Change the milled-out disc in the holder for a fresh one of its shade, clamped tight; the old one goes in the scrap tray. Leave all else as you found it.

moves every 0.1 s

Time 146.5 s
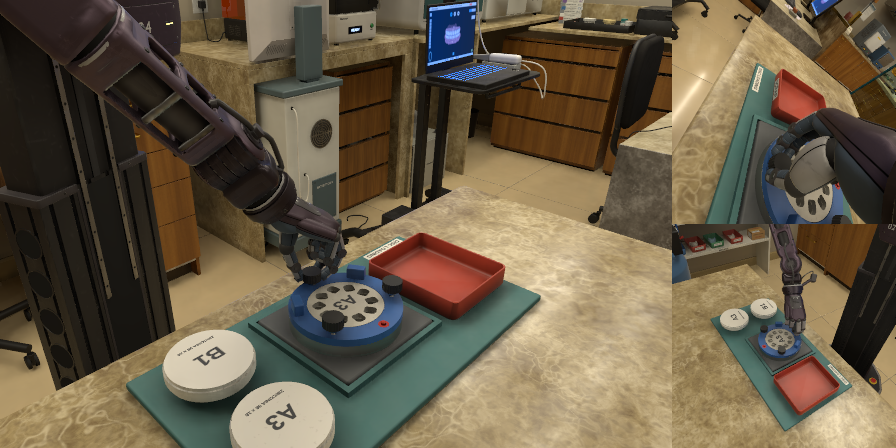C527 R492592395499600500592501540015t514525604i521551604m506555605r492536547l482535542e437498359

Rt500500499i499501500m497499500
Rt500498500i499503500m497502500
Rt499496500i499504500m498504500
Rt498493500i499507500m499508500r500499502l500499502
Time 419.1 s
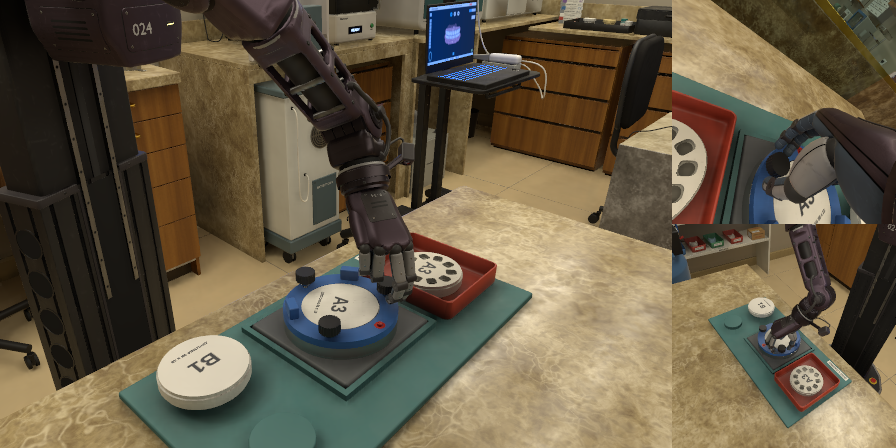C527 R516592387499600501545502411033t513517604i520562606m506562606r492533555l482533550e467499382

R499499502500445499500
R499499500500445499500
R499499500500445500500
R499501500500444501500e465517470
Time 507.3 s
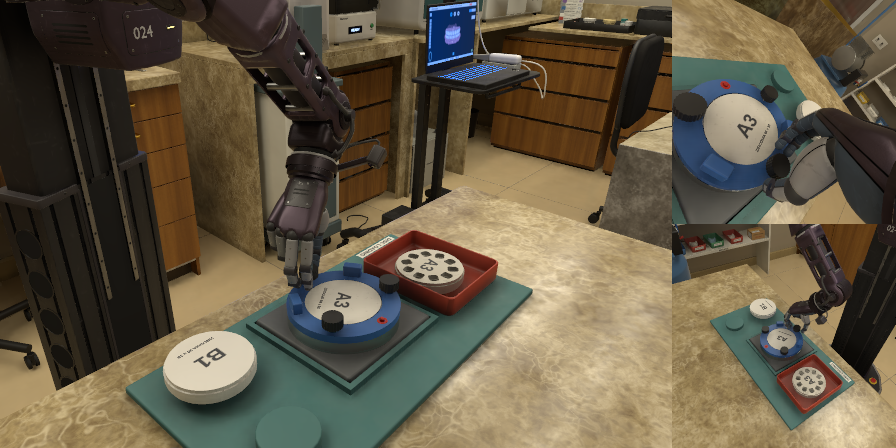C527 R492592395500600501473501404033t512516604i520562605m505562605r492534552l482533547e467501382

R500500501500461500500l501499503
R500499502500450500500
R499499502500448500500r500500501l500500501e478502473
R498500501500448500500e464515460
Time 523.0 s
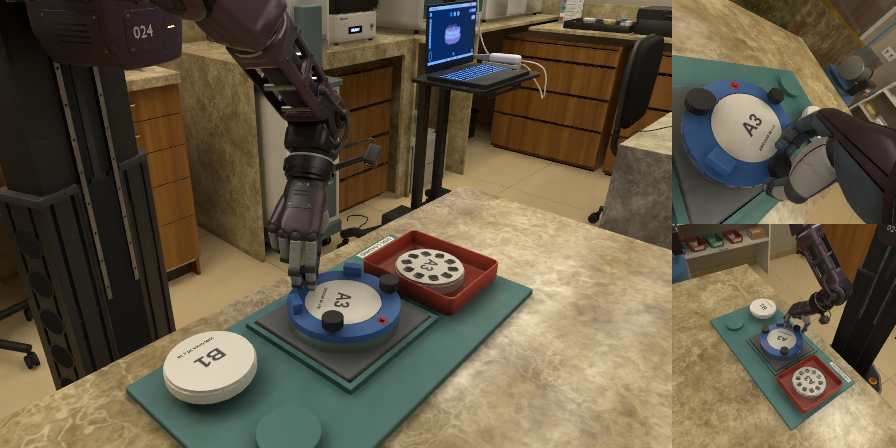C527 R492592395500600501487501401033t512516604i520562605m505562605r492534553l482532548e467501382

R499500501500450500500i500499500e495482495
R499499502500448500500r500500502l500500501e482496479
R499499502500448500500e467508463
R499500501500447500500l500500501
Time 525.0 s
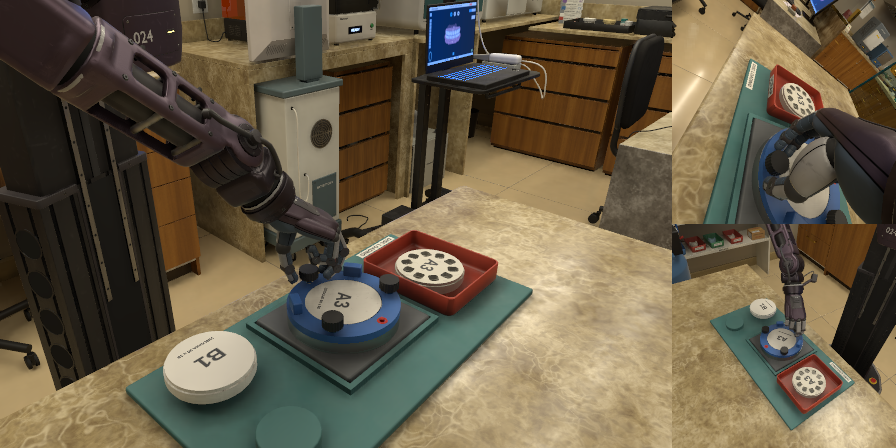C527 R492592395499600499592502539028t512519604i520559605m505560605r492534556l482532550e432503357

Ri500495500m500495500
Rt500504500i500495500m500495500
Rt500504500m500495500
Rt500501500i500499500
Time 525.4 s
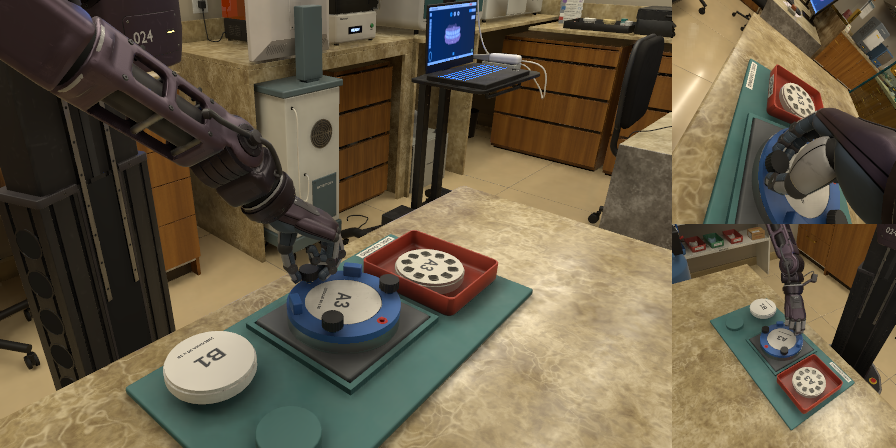C527 R492592395499600499592501539020t512522605i520555606m505554605r492534556l482532550e432503357

Rt502517495i498490497m500493497r500500499l500501499
R499500501t505535483i497481492m499485492r500500498l500500498
R499500501500509500500t505537481i497480491m499484491r500500497l501500498
R499500502500527500500t504530487i497482493m500488494l501500498
R500499501500543500500t505530486i497481493m501489495r500500498l501501498
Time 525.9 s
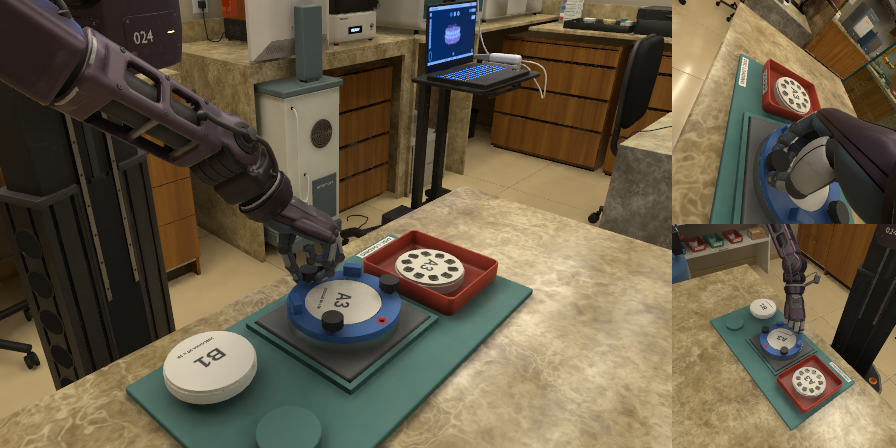C527 R492592395498600500597502523015t510525604i520554605m504551603r492533553l483533548e428508356

R500499501499551500500t507531486r500500498
R500499501499554499500t507530486i497482493r500500498l500500498e513526509
R501499501500553499500t506526489i497485494m499490496r500500498l500500498e525520514
R501499503500550500500t506520493i497488496m499493498r500500498e540502517
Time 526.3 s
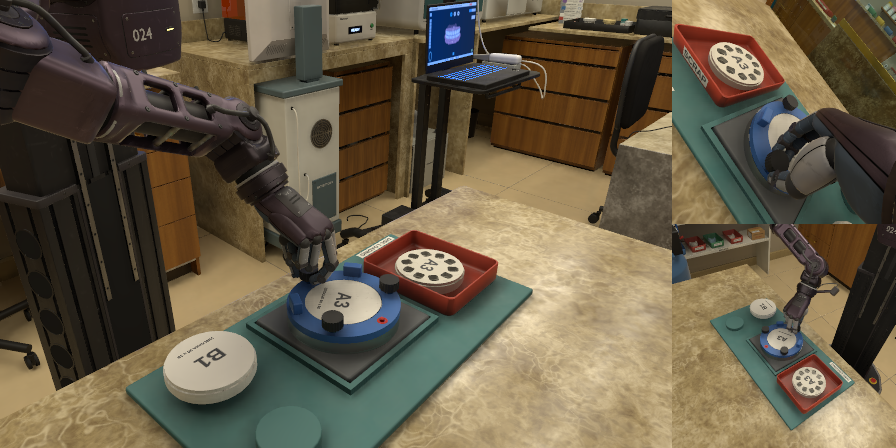C527 R492592395498600501587502451015t511524604i520554605m505551604r492533551l482533546e432519359

R501499504500545500500t505516495i498490497m500496499r500500498l500500498e560471524
R502499502499541500500t505513497i498491498m501497499r500501498l500501498e566453531
R502499500499542500500t506511498i499492498e558457537
R501499500499547500500t506511497m500497499e547470538
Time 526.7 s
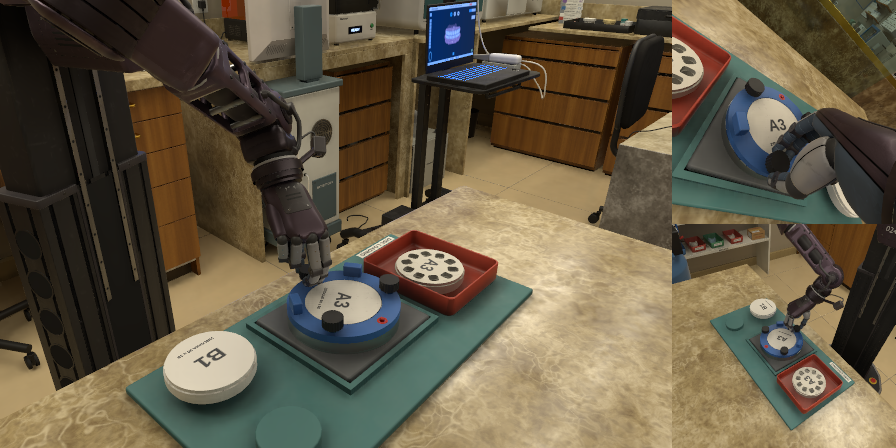C527 R492592395499600502542502409017t510523604i520554606m505552605r492534548l482534543e456506370

R501499500499551500500m500498499r499501499l500501499e536482535
R502498500499554501500t506510498m500499500e526491528
R502499500500542500500t506513496i498492497m500498499
R502499501500521500500t506519494i498490496m500495498r500501499
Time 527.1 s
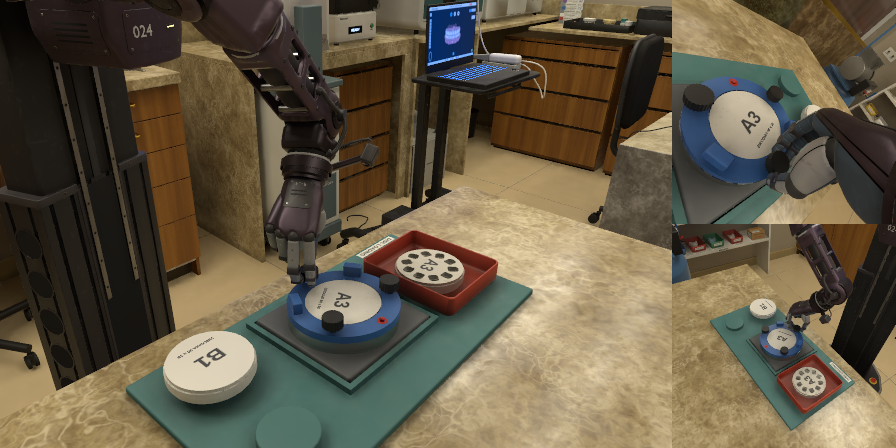C527 R492592395500600502474502403017t511523604i521553606m505552605r491535547l482535543e466502381

R502499500499507500500t507519494
Rt507522492i497487496m500493497
Rt507525490i497486495m500492497
Rt506519494i498489497m500494498
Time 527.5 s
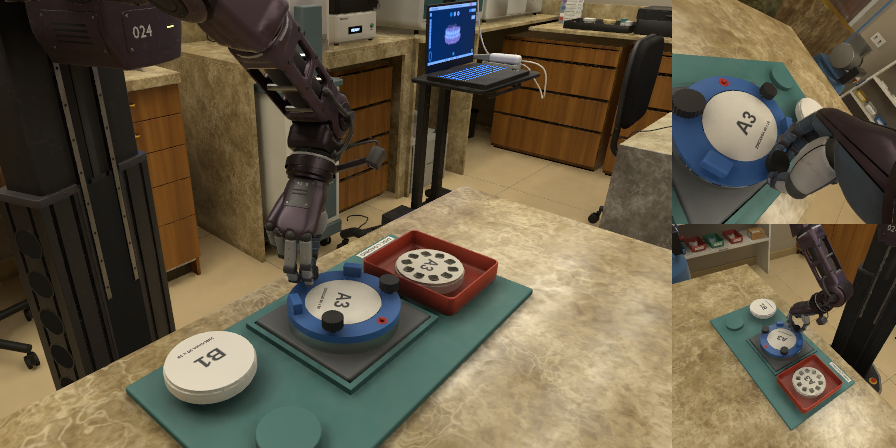C527 R491592396500600501469501405016t511524604i520554605m505552604r492536547l482535542e467502382

Rt502506499i500496499m500498500
Rt500498500i501501500m500501500
Rt500496500i500503500m500503500
Rt500495500i500505500m500505500
Rt502494500i499507500m500509500r500500503l501498502
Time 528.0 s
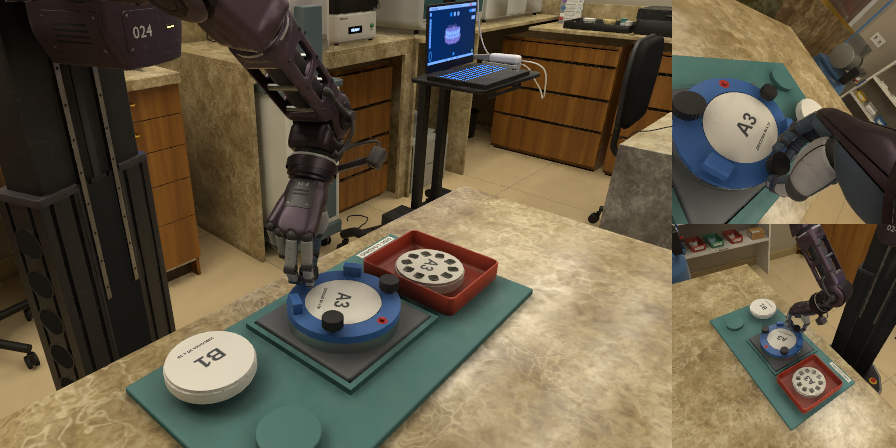C527 R492592395500600501469501405024t510520604i521557606m504555605r492536547l482535542e467502382

Rm501508500r500499503l500498504
Rt502499500m501505500r500498506l500499503
R499499501500496500500m501501500r500500504l500500505
R500499501500479500500r500500503e501487502
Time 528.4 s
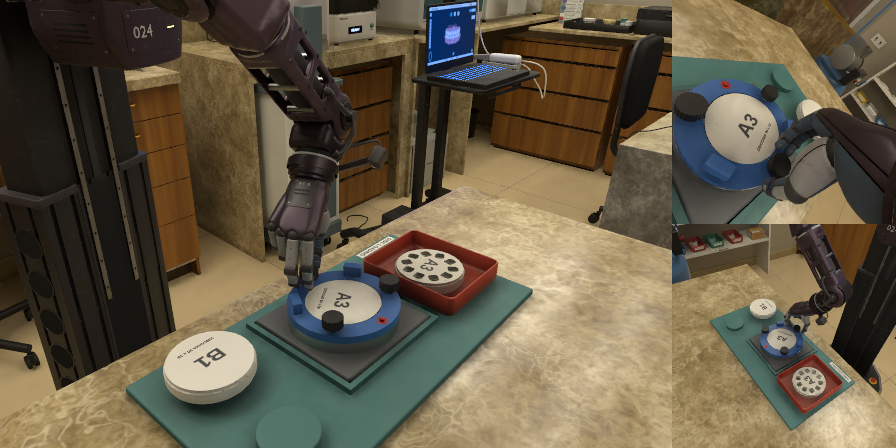C527 R492592395500600501471501404033t512516604i520562606m505562605r492534552l482533546e467501382

R500499501500460500500r500500502e500481501
R499499501500449500500e491487490
R499499501500448500500r500500502l500500501e478500474
R499500502500448500500
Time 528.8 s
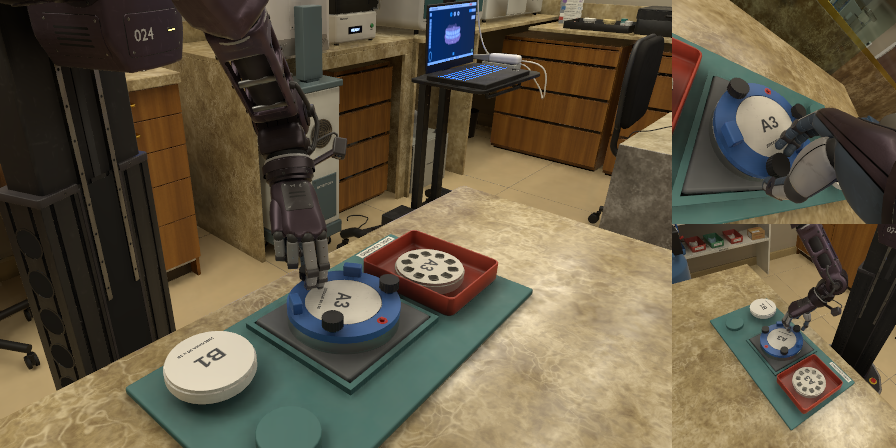C527 R492592395499600501535502406033t513517604i520562606m506562605r492534554l482533549e463497378

R499500501500448500500r500500501e457514459
R500499502500448500500
R500499500500448499500
R500499501500448499500
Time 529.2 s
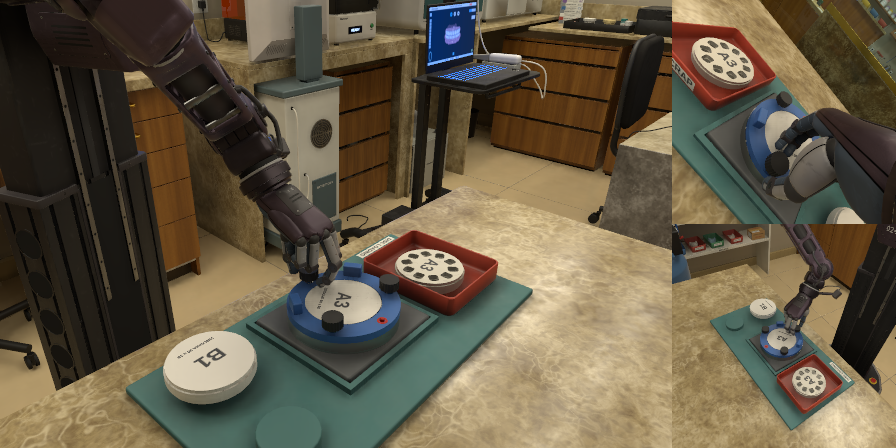C527 R492592395498600500590502456032t513517604i520562606m506562605r492534555l482533550e448499365

R500500501500447500500e447516471
R500500500500448501500
R499499497501452499500e475503489
R501498500501469499500e483507493
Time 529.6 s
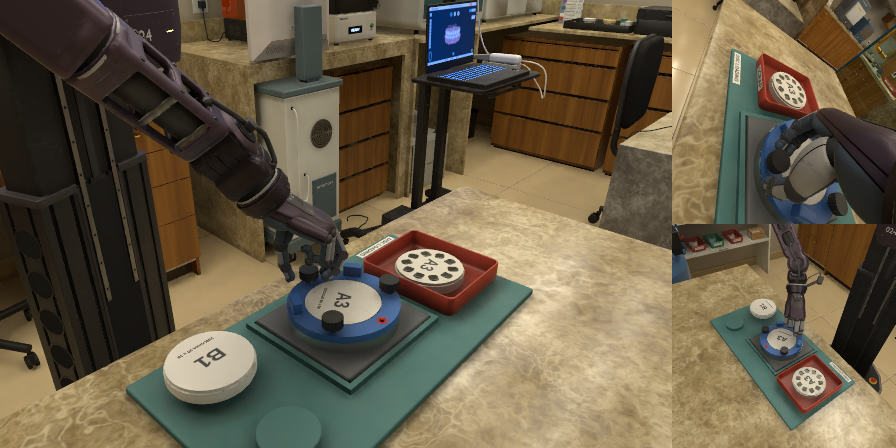C527 R491592395498600499596503529032t513517604i520562606m506562605r492534555l482533550e434500358

R502499501501488499500
hold
hold
hold
Rt500505500i500494499m500496500
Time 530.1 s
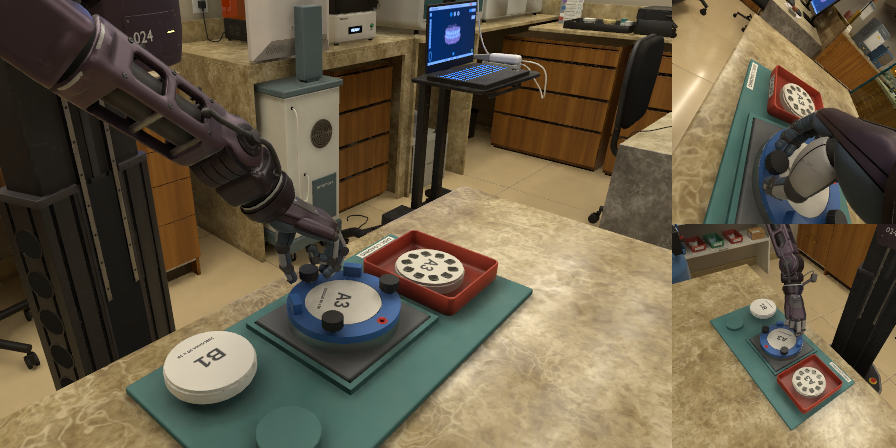C527 R492592395499600499592501539032t513517604i520562606m506562605r492534555l482533550e432502357

hold
Ri500495500m500496500
Rt500504500i500496500m500496500
Rt500504500i500501500m500496500
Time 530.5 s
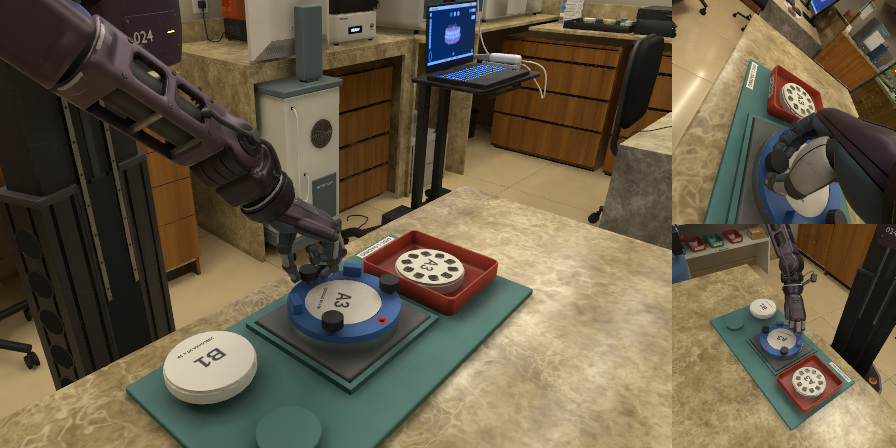C527 R492592395499600499592501539022t513522604i520557605m506557605r492534555l482533550e432502357

Rm500496500
Rt502519494i498490497m499492497r500500499l501500499
Rt505537481i497479493m499483492r500500497l501500498
Rt508546467i496472488m498477486
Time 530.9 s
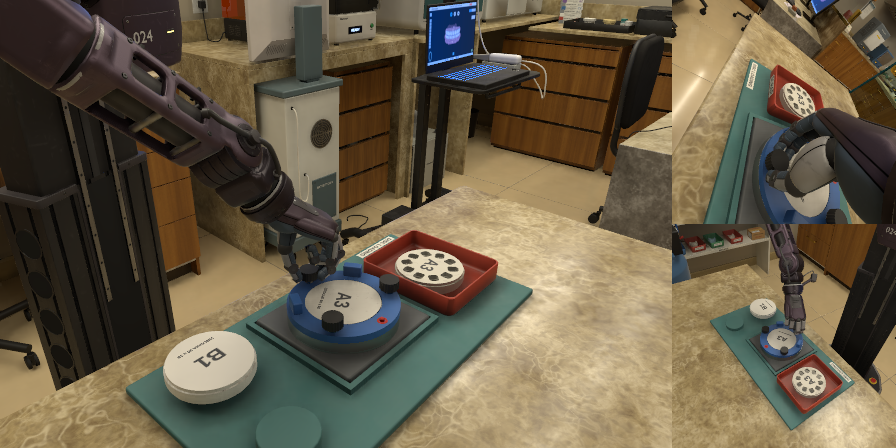C527 R492592395499600499592502539017t513525604i519556605m505554605r492534554l482533549e432502357

R501499502t507544469i497474488m499479487l500500498
R500499503500511500500t507543472i496474489m498479488r500500498l500500498
R500499504500530500500t506538477i496477490m499483491r500500498
R501499502499545500500t507533483i496481493m500487494r500500498l500500498
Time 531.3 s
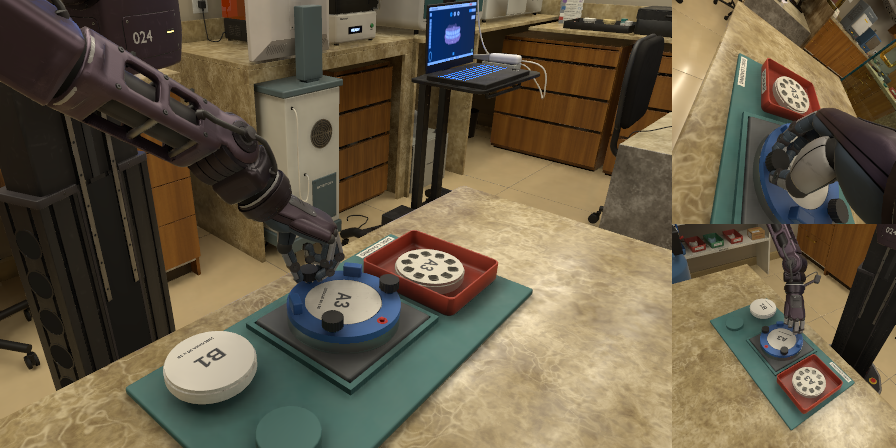C527 R492592395498600500598502521014t509526604i520554605m504552603r492534551l482533547e428508355

R501499501499551500500t508526488i498485495m501491496r500500498
R501499500500553499500t506519493i501488497m502495499r500500498l500501498
R502500501500553499500t505515495i500491497m502497499r500500498e526519514
R502500503500550500500t504511497i498493498m501498500r500501498l500501498e544499519
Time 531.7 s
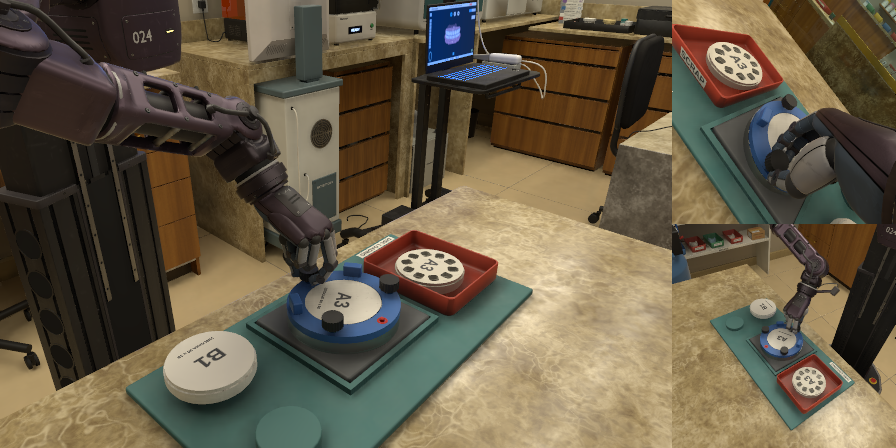C527 R492592395498600501586502449016t511524604i521554605m505552604r492534549l482534544e432520359

R502500504500544500500t504509498i498495499m500499500e560468524
R502500502499540500500t505512497i499494499m500498499l500501499e565454532
R502500500499542500500t507518494i498490497m500493497r499501499e557459537
R502499500499547501500t508524491i498488496m500491496e545472538
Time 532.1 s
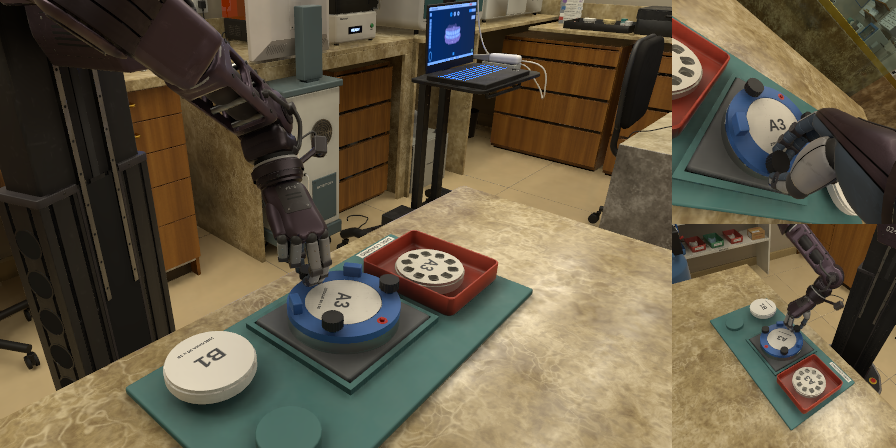C527 R492592395499600502540502409017t509524604i520554605m505553604r492535548l482535543e456506371

R502499500499552501500t508526489i498487495m500491496e535483534
R502500500499553500500t509528488i498486495m500491496e526492528
R502499500499540500500
R502499500500520500500t509528488
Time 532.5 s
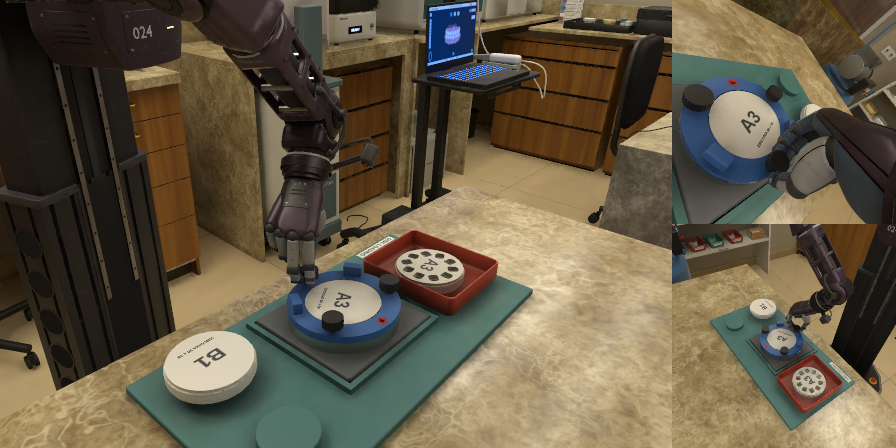C527 R492592396500600501474501404016t510525604i520554605m505552604r491536547l482535543e467502382

Rt509526489
Rt509524491i497487496m500492497
Rt509522492i498488496m500494498
Rt506515496i498492498m500496499
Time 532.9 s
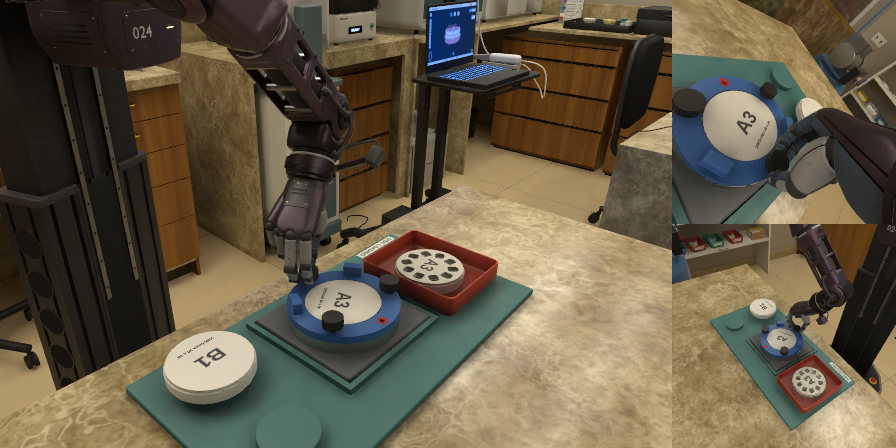C527 R491592396500600502469502405016t511525604i520554605m505552604r491536547l482535543e467502382

Rt501505499i500497499m500498499
Rt499499500i500501500m500501500
Rt500497500i500503500m500503500
Rt500495500i500505500m500506500
Rt502493500i500507500m500509500r500498502l500500502
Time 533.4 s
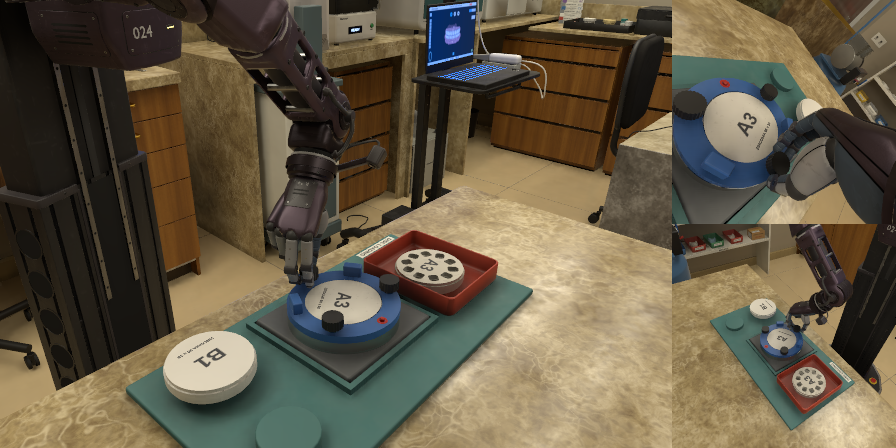C527 R492592395500600502469501405024t510520604i520557605m505556604r491536547l482535543e467502382

Rt503495500i500504500r500499505l500498504
Rt502498500m500503501r500499504l501497504
R500500501500495500500l501498504
R500500501500477500500r500500502l500500502e503485505
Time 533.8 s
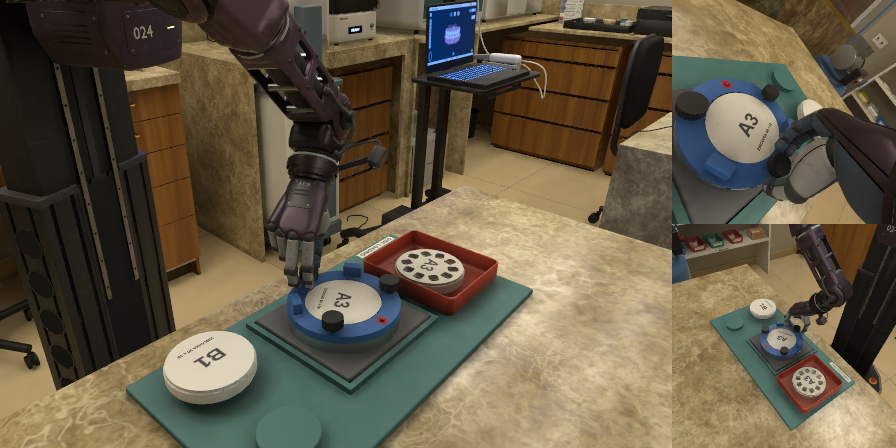C527 R492592395500600502471502404033t512516604i520561605m505562605r491534552l482533547e467502382

R500499501500459500500l500500502
R499498501500449500500r500500502e490488488
R499499501500448500500e478502474
R498501501500448500500r500500502l501500501
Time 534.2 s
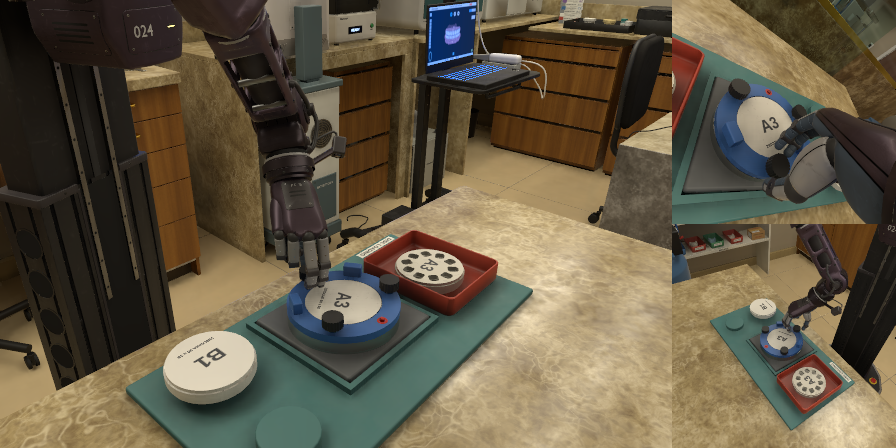C527 R492592395499600501537502407033t512516604i520561605m505562605r491534554l482533549e463497378

R499501501500447500500e456516459
R500498502500447499500
R499499500500448499500
R500500501500448500500
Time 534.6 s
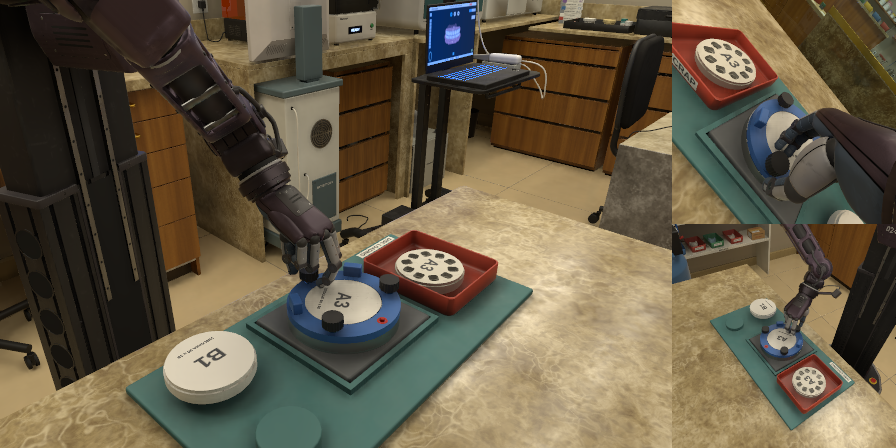C527 R492592395498600500591502458033t512516604i520561605m505562605r491534555l482533550e448499365

R500500501500448500500
R499500500500448500500
R500500499501453500500e473509487
R501499500501471499500e472519487
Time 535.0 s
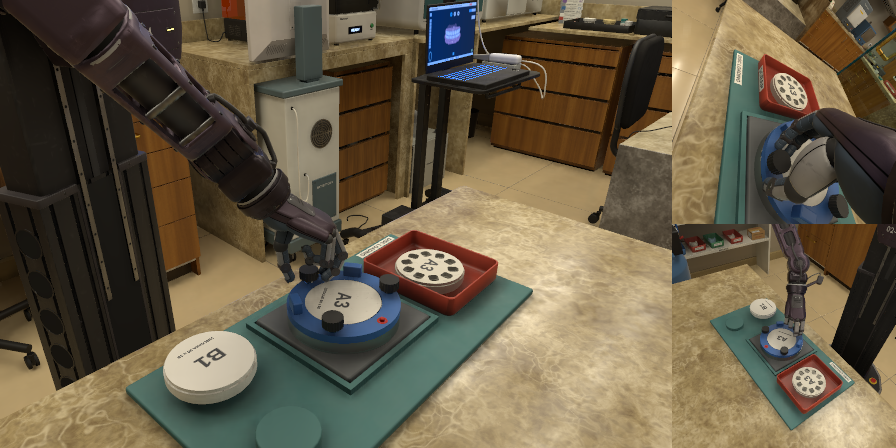C527 R491592395497600499595503530033t512516604i520561605m505562605r491534555l482533550e437498359

hold
hold
hold
hold
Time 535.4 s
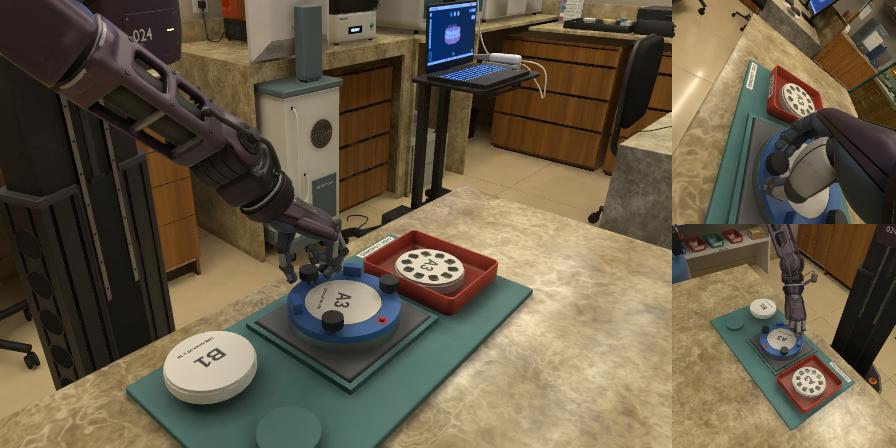C527 R492592395499600499592501539033t512516604i520561605m505562605r491534555l482533550e432502357

hold
Rt501505500i500494500m500495500
hold
R500500500t500505500i500494500m500495500
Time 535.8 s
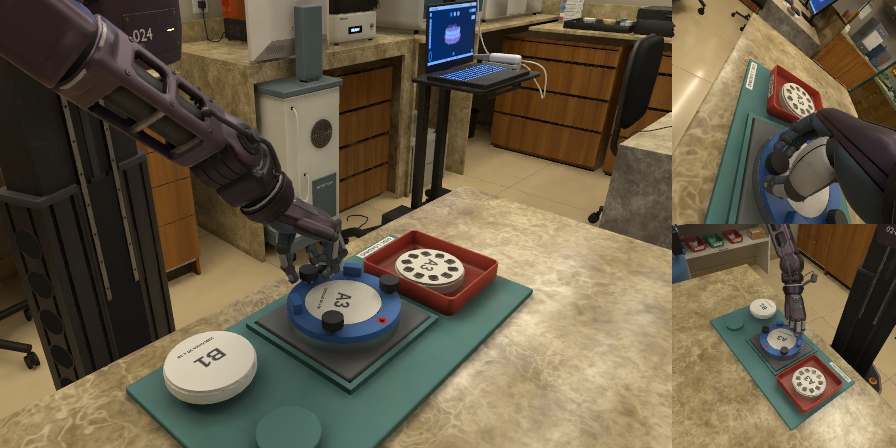C527 R492592395499600499592501538026t513520604i520557606m505558605r491534555l482533550e432502357

Rt500504500i500495500m500495500
Rt500504500i500499500
Rt500499500i499498500m500499500
Rt502521493i498487496m500491496r500500499l500500499
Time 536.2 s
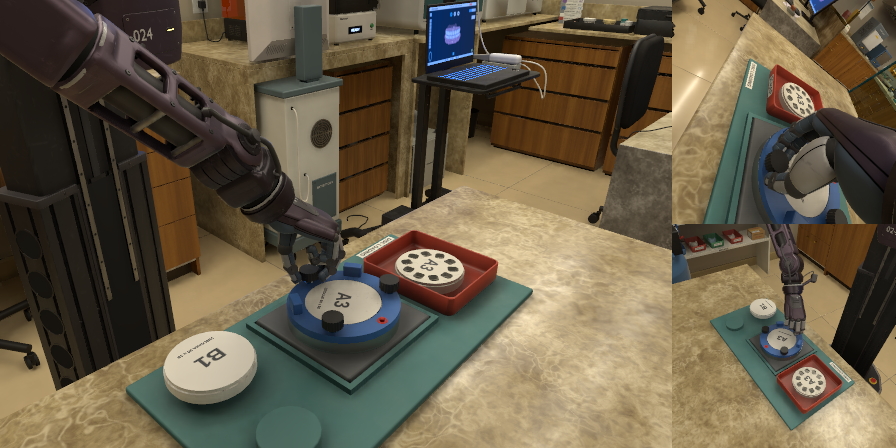C527 R492592395499600499592501538021t513522605i520556606m505554605r491534555l482533550e432502357

Rt505537481i496478491m499483490r500500497l500500498
R499500501500504500500t504533484i497480492m499485492
R499500502500521500500t503528488i498482493m500489495l501500498e480528495
R500499502500539500500t503525490m502493498r500500498l501501498
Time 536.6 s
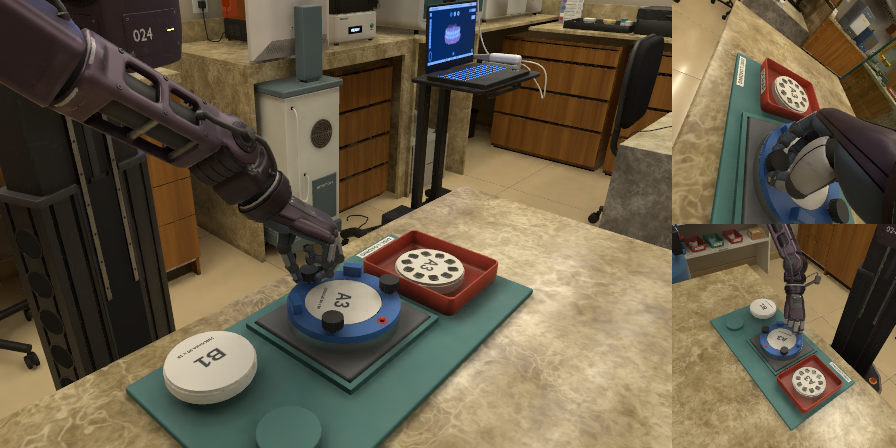C527 R492592395499600500598501520015t511525604i521554605m503550603r491534552l482533548e429506356

R500499501500550500500i497484494r500500498
R500499501500553500500t505523491i497485495r500500498l500500498
R501499501500553500500t505521493i497487496m501494498r500500498l500500498e524520512
R501500502500552500500t505517494i498488496m501495498r500500498e537508516
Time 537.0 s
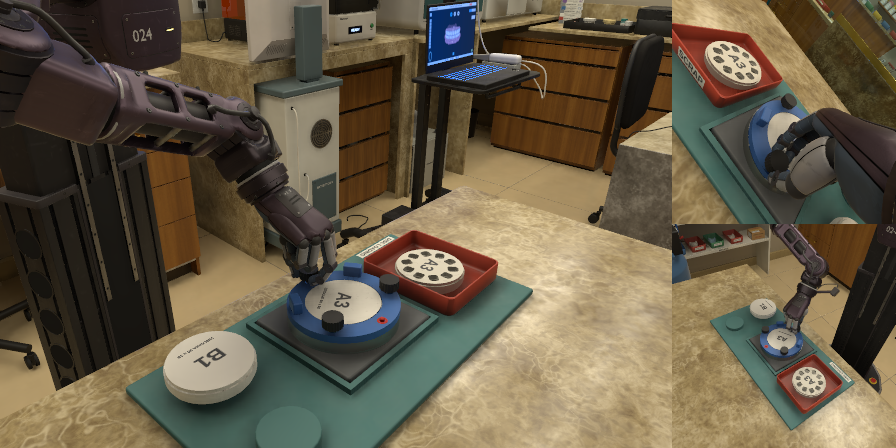C527 R492592395498600501585502448016t510524604i521554606m505551604r491534550l482533545e431519358

R501500503500547500500t505514496i498490497m501497499r500501498l500500498e556481523
R501500503499541500500t505511497i498492498m500498500r500501498l500501498e565458529
R502500501499540500500t505509498m500498500e561455535
R502499500499545500500t506510498r500501499e550467538
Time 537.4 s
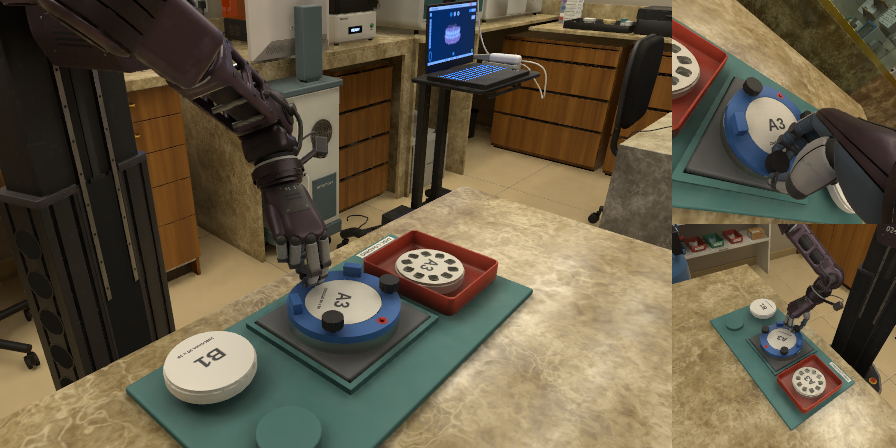C527 R492592395499600502539502408017t510523604i521553606m505552605r492535548l482534543e454507369

R502499500499551501500t506512497r500501499l500501499e539480536
R501500500499553501500t507514496m500497499e530489531
R502500501500547500500e520495522
R502499500500528500500
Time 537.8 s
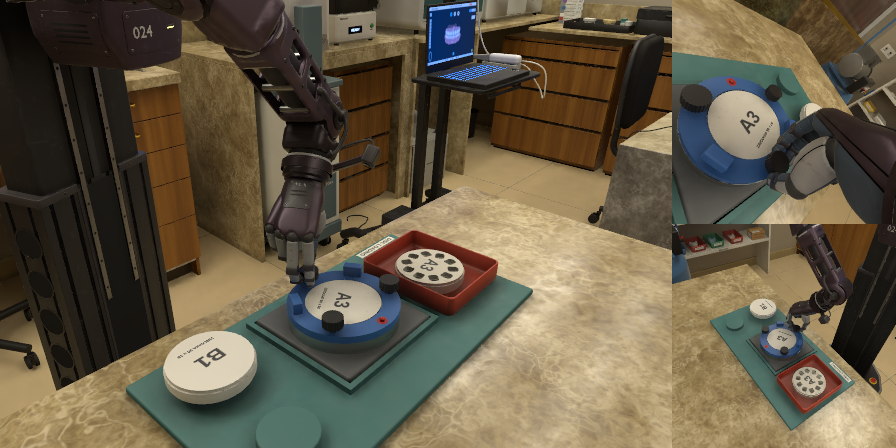C527 R491592395500600502472502404017t510523604i520553606m505551605r492536547l481535542e467501382

R502499500t507515496i498491497
Rt507516496
Rt507517495m500496498
Rt507515496m500497499
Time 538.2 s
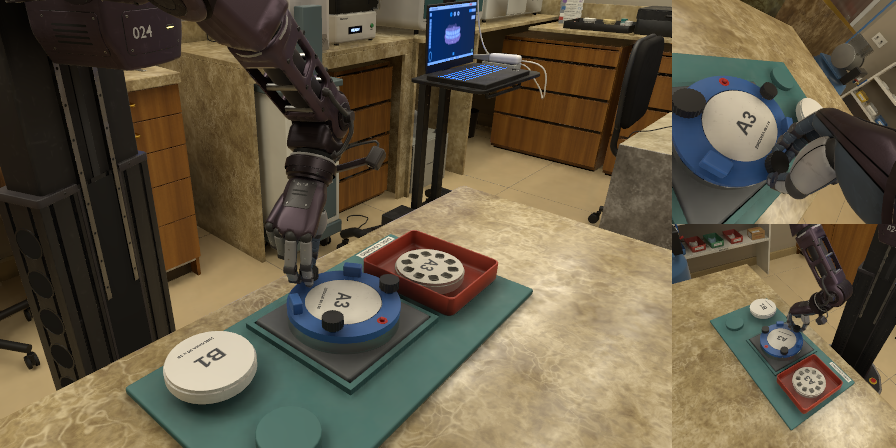C527 R491592395499600502469502405017t511523604i520553606m505551605r492536547l481535542e467501382

Rt503507499i499496499m500499500
Rt500499500i500501500m500501500
Rt500497500i500503500m500503500
Rt500496500i500505500m500505500
Rt502494500i500508500m500509500r500499502l500500501
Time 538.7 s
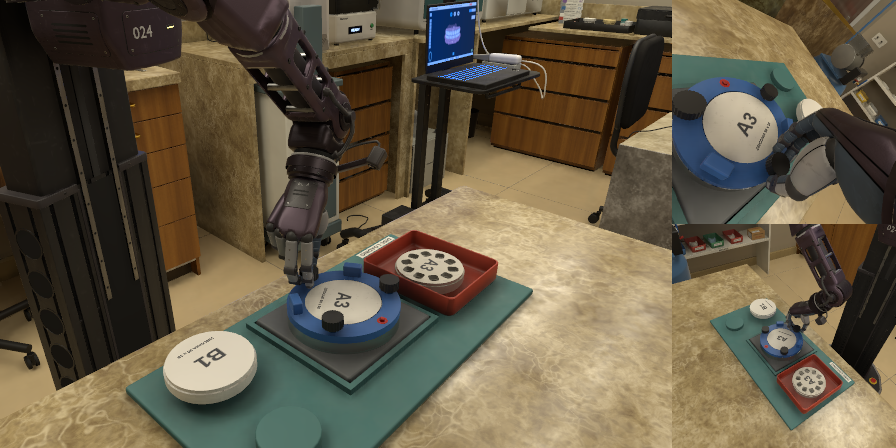C527 R492592395500600502469502405023t510519604i520556606m504554605r492536547l481535542e467501382

Rt503494500m501508500r500498505l501498504
Rt502498500i500503499m501505500r500500504l500499503
Rt501501500r500500503l501499505
R500500501499485499500r500500502l500499503e502492503
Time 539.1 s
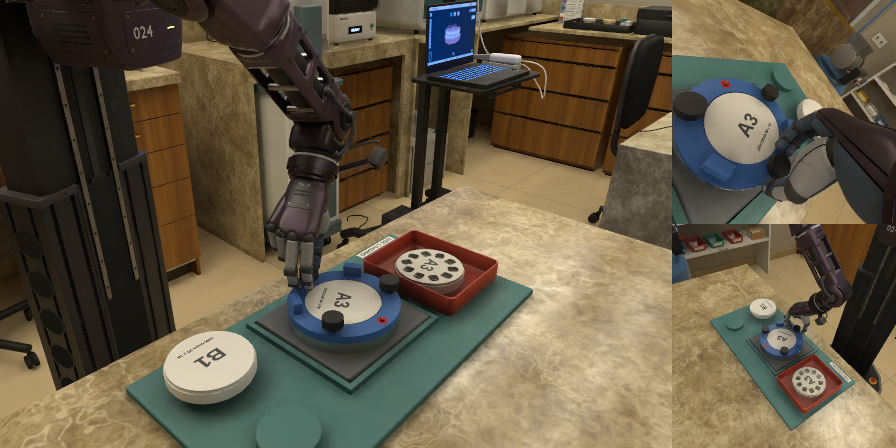C527 R492592395500600502469502405034t512516604i520562605m505562605r492535551l482534546e467501382

R500500501499464499500l501499503e501483502
R499499501500452500500r500500502
R499499502500449501500l500500502e480500476
R499500501500448501500r500500502e465514461
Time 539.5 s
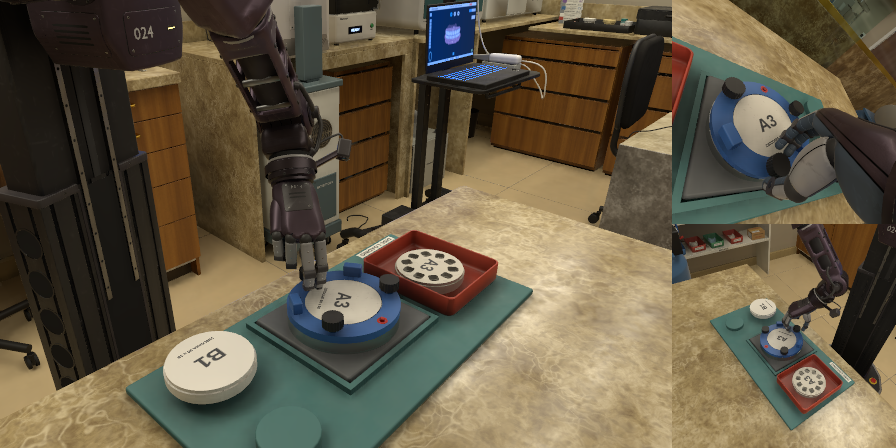C527 R492592395499600501529502404032t512517604i520562605m505562605r492534554l482533549e464497379

R499500500500447500500l500500501e454518455
R499499501500448499500
R500499502500448499500
R501499502500448500500
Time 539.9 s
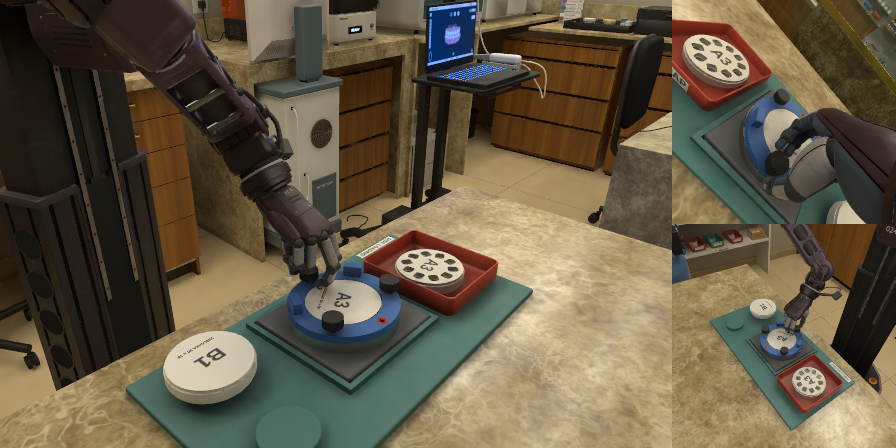C527 R492592395498600500587502451032t512517604i520562605m505562605r492534555l482533550e449500365

R500500501500448500500
R499500499500447500500e451516475
R499500499501448500500
R500498498501463499500e479507490
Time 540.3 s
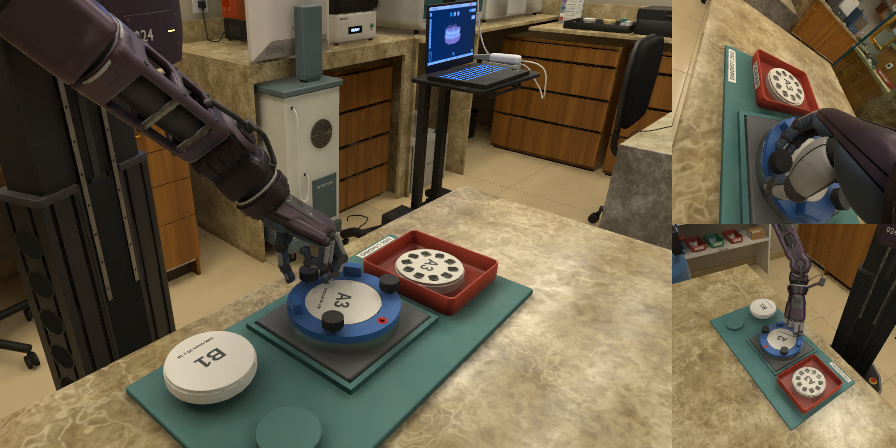C527 R491593395498600499597503525032t512517604i520562605m505562605r492534555l482533550e435501358

R502497500501483499500
hold
hold
hold
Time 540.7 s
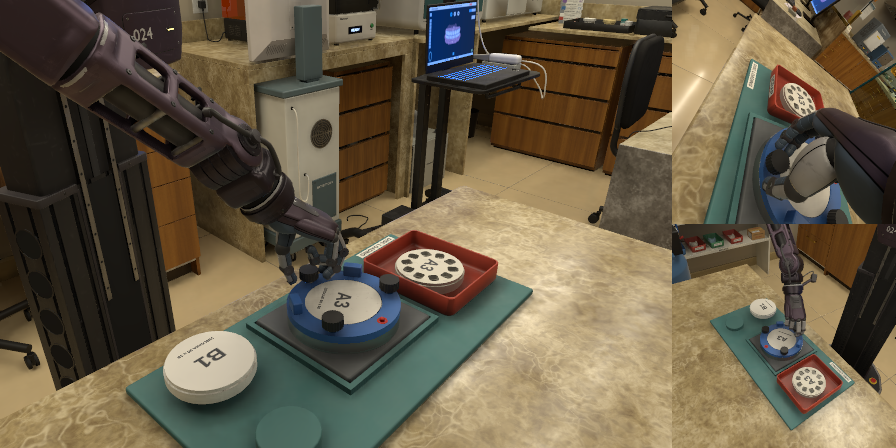C527 R492592395499600499592501539032t512517604i520562605m505562605r492534555l482533550e433502357

R500500501t500505500i500493500m500496500
Ri500491500
Rt500505500i500496500m500496500
Rt500504500i500501500m500496500
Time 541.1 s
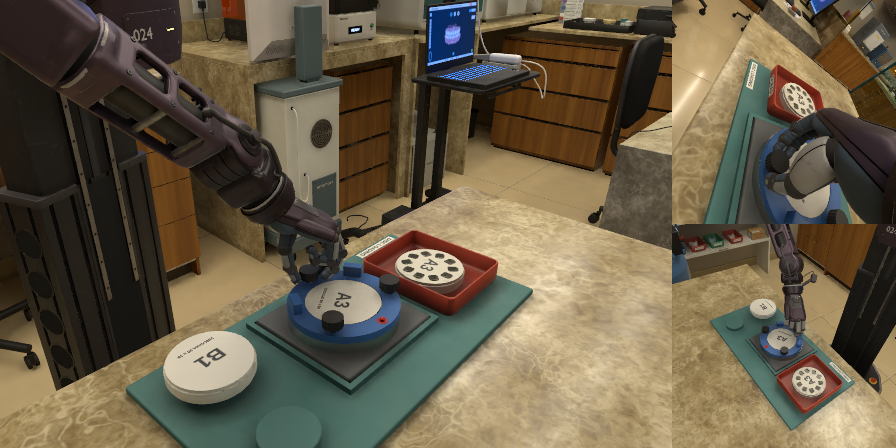C527 R492592395499600500592501539023t513522605i520556605m505558605r492534555l482533550e433502357

Rt500504500m500496500
Rt500502500i499499500
Rt502523492i498488497m499491496r500500499l500500499
Rt505539478i497478492m499482490r500500498l501500498
